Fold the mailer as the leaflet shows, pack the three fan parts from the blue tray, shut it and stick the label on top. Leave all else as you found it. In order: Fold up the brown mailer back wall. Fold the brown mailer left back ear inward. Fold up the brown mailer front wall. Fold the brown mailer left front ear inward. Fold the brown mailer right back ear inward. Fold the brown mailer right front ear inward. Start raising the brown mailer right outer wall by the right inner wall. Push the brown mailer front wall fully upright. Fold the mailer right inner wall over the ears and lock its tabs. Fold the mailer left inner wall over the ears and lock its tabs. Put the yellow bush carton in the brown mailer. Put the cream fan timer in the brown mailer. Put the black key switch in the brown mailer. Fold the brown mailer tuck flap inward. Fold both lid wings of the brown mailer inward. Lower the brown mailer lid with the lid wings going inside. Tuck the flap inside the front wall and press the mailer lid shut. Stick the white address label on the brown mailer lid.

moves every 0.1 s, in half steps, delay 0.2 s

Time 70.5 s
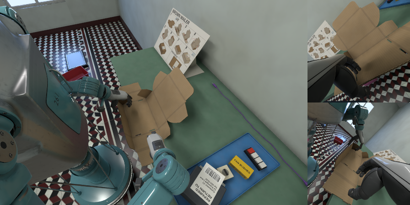C552 R496639303497599514477486596049t515514624i521579625m504579625e456607225 L455651362495600499417495445064t515493625i521414625m504414625e374627378

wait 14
L498500501500506500500
L498500501500510500500
L498500501500514500500
L497500499500514500500
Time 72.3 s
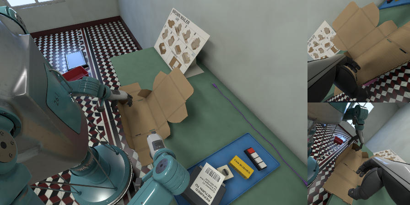C552 R496639303497599514477486596049t515514624i521579625m504579625e456607225 L454651362495600499415495447066t515494624i521413625m504413625e373627379

L496500501500516500500
L496496501500518500500
L495482503500522500500
L495464503500528500500
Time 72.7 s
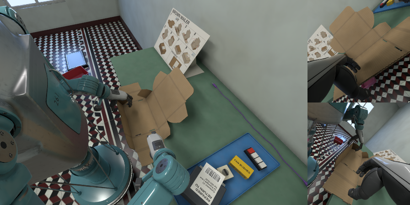C552 R496639303497599514477486596049t515514624i521579625m504579625e456607225 L454651363495600500409495458066t515494624i521413625m504413625e372627383

L496450505500534500500e518494543
L498448504500538500500
L507462503502540499500
L514480500501540497500
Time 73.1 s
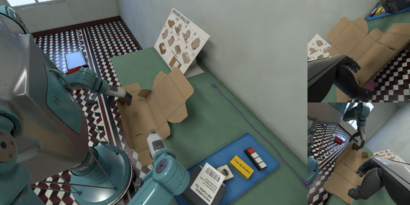C552 R496639303497599514477486596049t515514624i521579625m504579625e456607225 L453642363495600501402496480066t515494624i521413625m504413625e375625391

L521492499499540496500
L521498499499538496500
L521498499498538494500
L523498499498538494500
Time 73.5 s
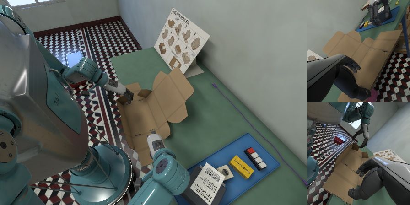C552 R496639303497599514477486596049t515514624i521579625m504579625e456607225 L456639363498600503400498506066t515494624i521413625m504413625e378623399

L523498499500540493500
L522498497501540494500
L521498499501538494500
L521498499499538496500
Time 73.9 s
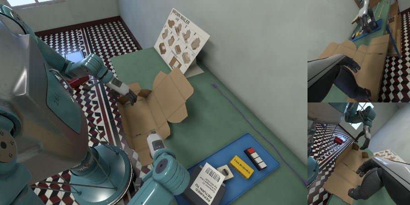C552 R496639303497599514477486596049t515514624i521579625m504579625e456607225 L461639363504600503407502537066t515494624i521413625m504413625e382620406

L522500500499540496500
L523502499499540496500
L525508498499538496500
R502502499 L526514500501538497500
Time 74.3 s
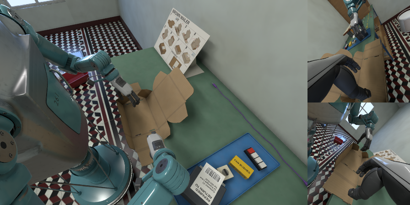C552 R496639303497599514477486596049t515514624i521579625m504579625e456607225 L465638363507600502419505558066t515494624i521413625m504413625e387616413

R506510498501504504500 L529524500502540499500
R514520496500508507500 L531530499504540499500
R529540493499516513500 L531534499504538499500
R545554492496522517500 L531538499503538501500
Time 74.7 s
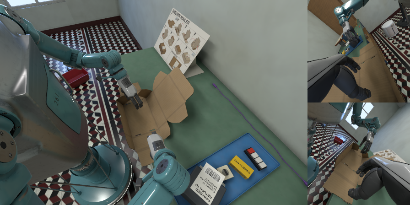C552 R497641302495599514480485597049t515514624i521579625m504579625e456607226 L472643363509600501441505581066t515494624i521413625m504413625e394612416

R555552500496520517500 L529546500503534501500
R560542511495514515500 L524556501503530501500
R566530524493508512500 L513562501503518501500
R568520535491504508500 L504560499
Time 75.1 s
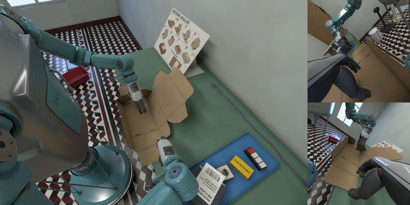C552 R507652302485598513495486599049t515514624i521579625m504579625e461610233 L478653363509600501463503593066t515494624i521413625m504413625e403610414

R563512535490500507500 L500546500
R552510528493500504500 L500528500
R530506516497500502500 L497522502
R512504507
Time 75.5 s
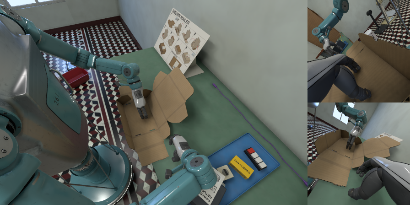C552 R518655308480598508496492600049t515514624i521579625m504579625e473608246 L479660362509600501466502594067t516495624i521413625m504413625e404611411

hold
Lt499497501
hold
hold
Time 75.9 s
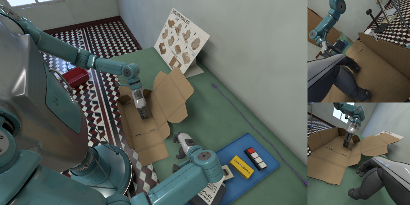C552 R521655309479598507496492600049t515514624i521579625m504579625e474608248 L479660362509600502465501594068t515495624i521413625m504413625e404611411

Lt499496500i500499501
R504500502
hold
Lt499496500
hold
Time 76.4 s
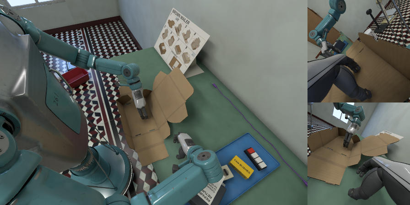C552 R521655309479598507497492600049t515514624i521579625m504579625e474607248 L479660362509600502466502594067t515495624i521413626m504413625e404611411

hold
R498506523498504511500 Lt499495500
R495512544496508524500
R493516562496510531500
R488516563497510535500 Li501500500
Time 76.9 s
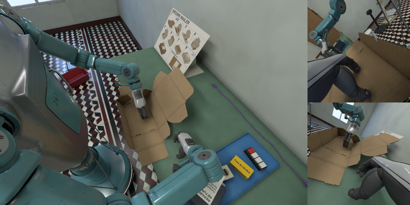C552 R520656314472596506500493600049t515514624i521579625m504579625e476607252 L479660362509600501465502594067t515495624i521413626m504413625e403611412

R479512537504504536500 Lt499495501
R471504507512496530500 Lt499494501i501500499
R466496484521488522500
R460492483527482516500
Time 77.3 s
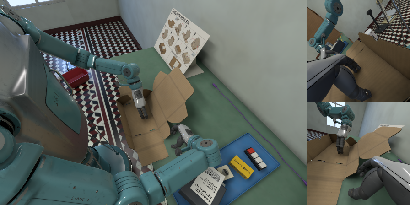C552 R515658322450586510504491600049t515514624i521579625m504579625e479606263 L479660362509600502465501594067t515495624i521412625m504413625e404611411

R459490488529480508500i500500501
R458490498529482500500
R458492508522486486500 Li500501501
R459492517516490473500 Lt499493500
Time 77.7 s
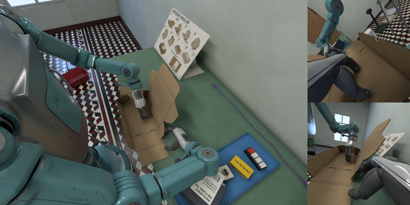C552 R507656319443580518494474596050t515514624i521579625m504579625e476609261 L479660362509600503465501594067t515495624i521412625m504413625e404611411

R462492522513494465500i501501500
R466494525511496462500
R473496527507498462500 Lt498493500
R479498530504498462500 Li500501500
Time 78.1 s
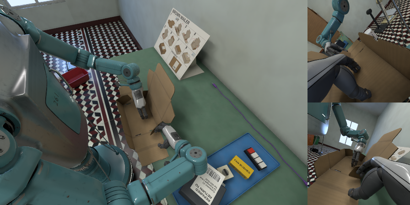C552 R499654323458588524482466592049t515514624i521579626m504578625e466615254 L479660362509600502465501594067t515494624i521412625m504413625e404611412

R483500533504498462500m500502501
R486502533500498464500m500503501
R487506539488496470500
R494508547476496478500 Li500502500
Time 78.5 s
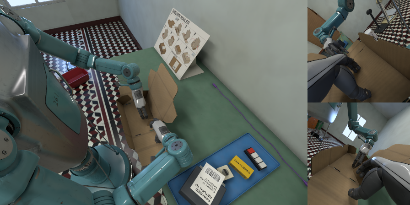C552 R495654329484595527471470591049t515514624i522580626m504578625e459618251 L479660362509600502465501594067t515494624i521412625m504413625e404611411

R506510549473498491500m500502500 Lt499492501
R514510543473498503500
R519510533479498511500
R518506524486498511500
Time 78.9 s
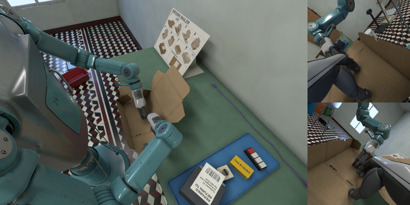C552 R495656338495599511466488593050t515514624i522580626m504580626e464617259 L479660362509600502465501594067t515494624i521412625m504413625e404611411

R511504514493500507500 Li500502501
R505500504m500501500 Lt499492500
R493498485509502492500 Lt500496500i500503500m500501500
R484496468521502484500e451522439 Lt500494500i500505500m500502500
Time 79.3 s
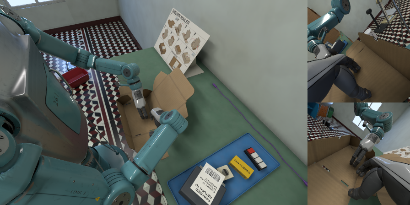C552 R497657341489599502466494594050t515514624i522580626m504580625e469615265 L479660362509600502465501594067t515494625i521412626m504413625e404611411

R485494455528504491500 Lt500490500i500508500m500503500
R493492452527504504500m500499500 Lt500491500i500506500
R504494455524502518500 Lt500492500i500505500m500501500
R512496459519502528500 Lt500494500i500503500m500499500
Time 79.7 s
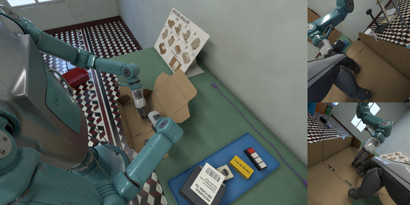C552 R495655335495598517468483593051t515514624i522580626m504581625e460618253 L479660362509600502465501594066t515495625i521414625m504415625e404611411

R518498465508502535500 Lt500495500i500502500
R521500470499502539500 Lt500496500i500501500m500498500
R519502474495502537500
R511500473494500528500 Lt500497500i501500500
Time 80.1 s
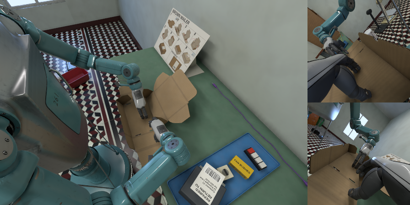C552 R496654327476593527474467591050t515514624i522580626m504580625e462616252 L479660362509600502465501594066t515495624i521414625m504415625e404611411

R494490476493500504500
R477482479492498481500
R464478481493498467500 Li500499500
R459474484495498463500
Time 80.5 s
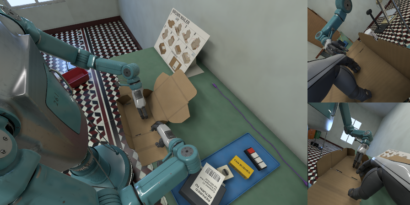C552 R496652321468592522477470593050t515514624i522580626m504580625e462615248 L479660362509600502465502594067t516495624i521414625m504414625e404611411

R457474482495498463500 Lt499498500m500499500
R458476480495498463500
R462484467494498466500
R464496452493498471500e447484441
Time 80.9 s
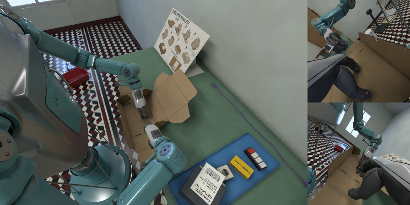C552 R489647317491598519470479593050t515514624i522580626m504580625e453615236 L479660362509600502465502594067t516495624i521414625m504413625e404611411

R466514426492498481500e440476434 Lt500498501
R465530413491498487500
R445536423494498487500
R423538448498496482500
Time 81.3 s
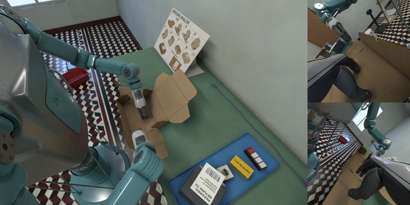C552 R481649302510599513466491594050t515514624i522580626m504580625e441610222 L479660362509600502465501594067t515495624i521414625m504413625e404611411

R421534477502498477500
R433530500506500472500e396484491
R456524521508502468500e405496512
R474518536510504465500
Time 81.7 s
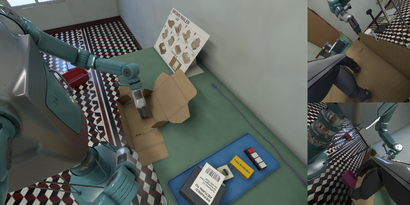C552 R466655296526595515464495593050t515514624i522580626m504580625e420604214 L479660362509600502465501594067t515495624i521414625m504413625e404611411

R484516541511504466500
R486514538512504471500
R492508524508504483500
R497502509503502493500
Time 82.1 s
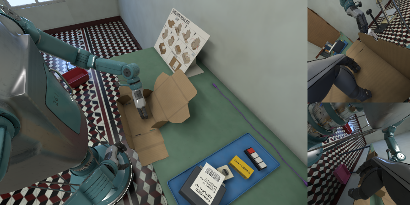C552 R463658304548585521466496594050t515514624i522580626m504580625e405604219 L479660362509600502465501594067t516495624i521414625m504413625e404611411

R501502502
hold
hold
R521498499505500504500
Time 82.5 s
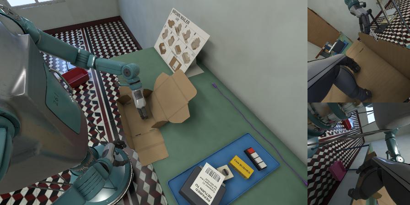C552 R462659305551583522466496594050t515514624i522580626m504580625e403604220 L479660362509600502465501594067t516495624i521414625m504413625e404611411

R542496499510498508500
R556494502516498513500e572508482
R558494508520498516500
R552492518522498519500
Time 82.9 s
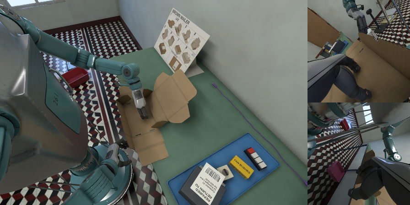C552 R470658305545585529466486593050t515514624i522580626m505580625e413605217 L479660362509600502465501594067t516495624i521414625m504413625e404611411

R548490526524498522500
R538490537516496528500m499500500
R528492544505492530500
R524492544498490530500
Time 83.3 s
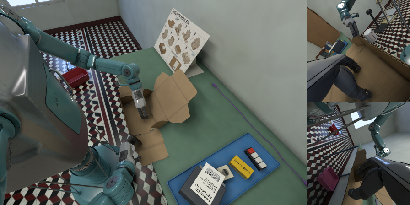C552 R477656310532586541467470590050t515514624i522580626m505579625e427608218 L479660362509600502465501594067t515495624i521414625m504413625e404611411

R518494538496492527500
R511498524496496517500
R504500509500498507500
hold
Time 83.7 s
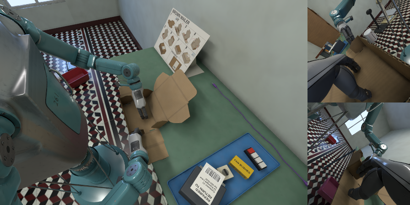C552 R480655318514590540468466588050t515514624i522580626m504579625e439612224 L479660362509600502465501594067t516495624i521414625m504413625e404611411

Rm500502500
hold
hold
R501502502
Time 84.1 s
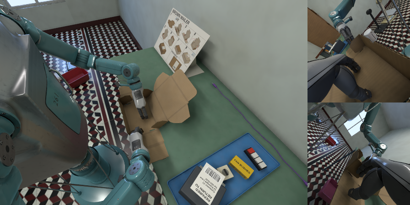C552 R480655318513590541468465588050t515514624i522580626m504579625e439612224 L479660362509600502465501594067t516495624i521414625m504413625e404611411

R501504502
hold
R501502502
hold
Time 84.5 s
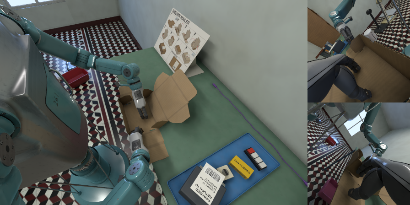C552 R480655318513590541468465588050t515514624i522580626m504580625e439612225 L479660362509600502465501594067t516495624i521414625m504413625e404611411

hold
R501500516492496510500
R499500532485492521500
R497500540479490526500
R493502540473490525500
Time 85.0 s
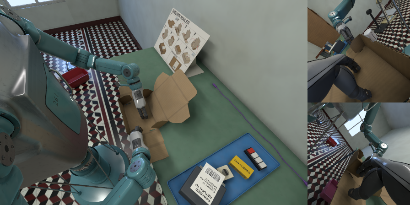C552 R479655322504594535468468589050t515514624i522580626m504580625e444613228 L479660362509600502465501594067t516495624i521414625m504413625e404611411

R486504540469492518500i499500500m500499500
R478508540465496508500m500499500
R472508535471498502500
R469508525477500498500i500501499
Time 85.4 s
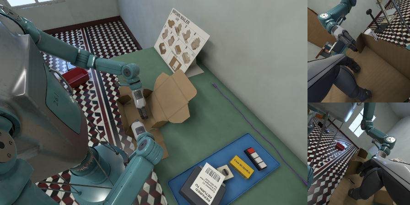C552 R476656328493598516467482593050t515514624i521578626m504580625e454616239 L479660362509600502465501594067t516495624i521414625m504413625e404611411

R472506516484500498500
R479504509
R492502505497500499500i501502500
R500502500501500502500
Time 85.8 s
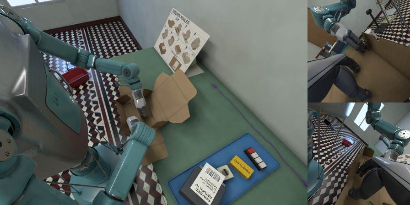C552 R470657331494600504466494594050t515514624i521579625m504579625e455617244 L479660362509600502465501594067t516495624i521414625m504413625e404611411

R525496486512500504500
R546492472525500503500i500501501
R547492462534502497500
R532494460535504492500e462488446
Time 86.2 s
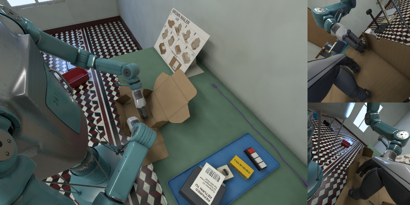C552 R474656329492599512466486593050t515514624i521580625m504579625e455616240 L479660362509600502465501594067t516495624i521414625m504413625e404611411

R519498459532508484500i500499500
R510500457525510476500
R506502458520510472500
R503504465514510474500
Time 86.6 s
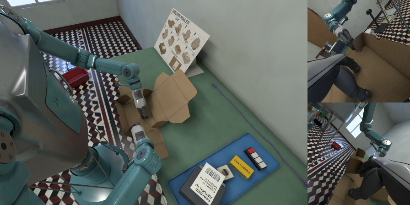C552 R479655321504594535468468589050t515514624i521580626m504579625e446613228 L479660362509600502465501594067t516495624i521414625m504413625e404611411

R503504479509506485500
R502502492
hold
hold
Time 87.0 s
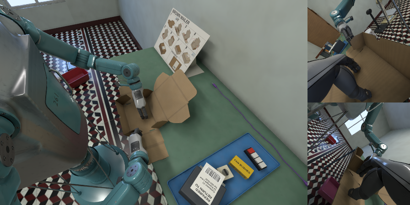C552 R480655316516590541468465588050t515514624i521580626m504579625e438611222 L479660362509600502465501594067t515495624i521414625m504413625e404611411

hold
Re488510510
Re468524528
R501500502e453534542
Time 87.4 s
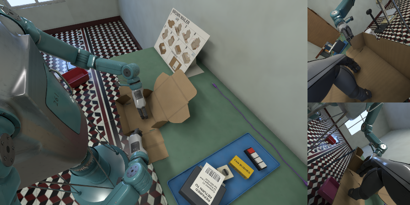C552 R480655316516590541468465588050t515514624i521580626m504579625e438611223 L479660362509600502465501594067t516495624i521414625m504413625e404611411

Re452536550
Re452534555
R503502501499500498500e456532560
Re459528565
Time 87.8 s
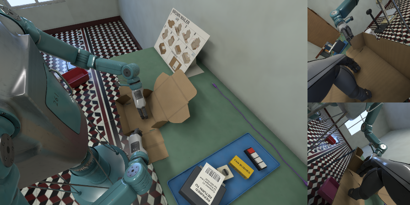C552 R480655316516590541468465588050t515514624i521580626m504579625e428618233 L479660362509600502465501594067t516495624i521414625m504413625e404611411

Re468522554
R501500502
hold
hold
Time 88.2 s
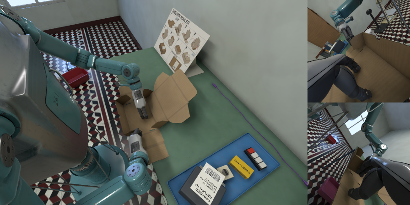C552 R480655316517590541468466588050t515514624i521580626m504579625e422623243 L479660362509600502465501594067t515495624i521414625m504413625e404611411

hold
R497498478496502491500 Lt500491500i500506500m500505500
R492494451493504478500 Lt500481499i500513500m500508499
R486490430490506470500e432470458 Lt501471497i499519499m500511499
R483490423490508466500e417462461 Lt501467496i499522498m500509499
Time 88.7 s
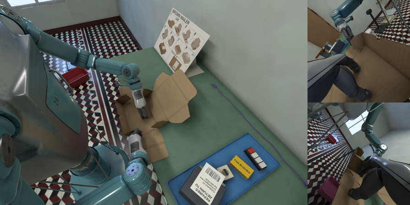C552 R480655311524589538467470590050t515514624i521580626m504579625e418621239 L479660362509600502465501594064t516495624i521415625m504417625e404611411

R481498427492508462500 Lt502470495i500520497m500509499
R476510437497508462500 Lt502483497i500508499m500505500
R468528459504508462500e415446479 Lt501501500i501500500m500500501
R461544477509506463500e431446475 Lt499522504i501487502m500494501
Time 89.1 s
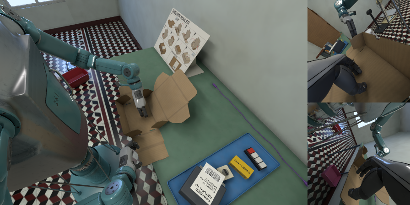C552 R476654296548581532466484593050t515514624i521580626m504579625e400612232 L479661362509600500466503594017t516463620i520434623m504428624e403612411

R464552485510506465500e454456480 Lt499522504i501483503m500493501
R480536491506504477500e476476489 Lt499523503i501482502
R493516497 Lt499523502i501483501
Lt500522502i501486501
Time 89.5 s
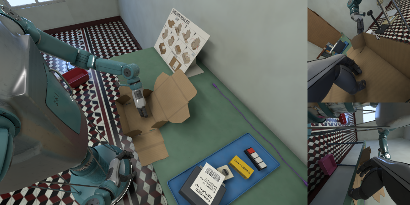C552 R470662292567566534467485593050t515514624i521580626m504579625e389603229 L479660362510600500466503594036t515474623i521425625m504422625e403611411

Lt500522502
R501500502500500500500 Lt500521501i501497500
R501500502 L501502502500500500500t500520501i500507500
Lt500519500i499509499
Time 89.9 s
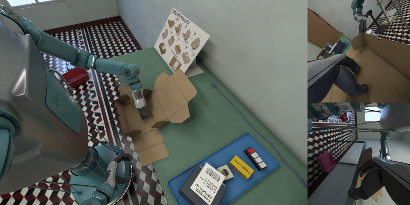C552 R470662292567566535466486593050t515514624i521580626m504579625e389603229 L479660361509600501466502594051t515482624i522411626m504421625e404611411

L501502502t501513500
Lt501502500i499505500
Lt501497500i500502500
Lt501493500
